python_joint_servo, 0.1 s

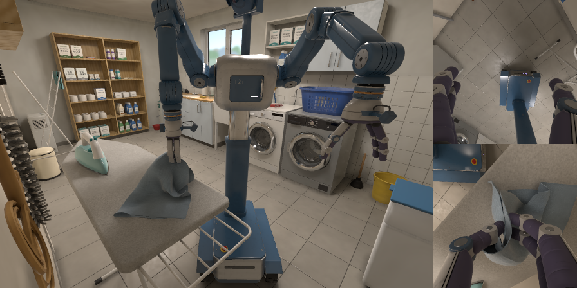R joints 141 16 113 -26 -29 7, 491 -287 998, -1 0 -100, 100 9 -1, 0, tips 0 -7 144, 12 10 147, -12 10 146. L joints 129 0 67 0 -61 90, 659 225 1089, 0 0 -100, 0 -100 0, 126, tips 0 75 145, 12 -74 147, -12 -74 147. Torso joints 817. Camera 1152 -136 1296, -94 -1 -34, -1 100 0
right.servo_j([2.469, 0.278, 1.966, -0.445, -0.513, 0.129])
right.gripper.move(0.000)
right.move_thumb(0.000, -0.007, 0.144)
right.move_index(0.012, 0.010, 0.147)
right.move_middle(-0.012, 0.010, 0.146)
left.servo_j([2.250, 0.000, 1.166, 0.000, -1.068, 1.571])
left.gripper.move(0.126)
left.move_thumb(0.000, 0.075, 0.145)
left.move_index(0.012, -0.074, 0.147)
left.move_middle(-0.012, -0.074, 0.147)
torso.move(0.817)

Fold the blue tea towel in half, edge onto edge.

right.servo_j([2.489, 0.315, 2.008, -0.528, -0.501, 0.188])
right.move_thumb(0.000, 0.002, 0.140)
right.move_index(0.012, 0.004, 0.144)
right.move_middle(-0.012, 0.004, 0.144)
left.servo_j([2.252, -0.001, 1.168, 0.000, -1.067, 1.572])
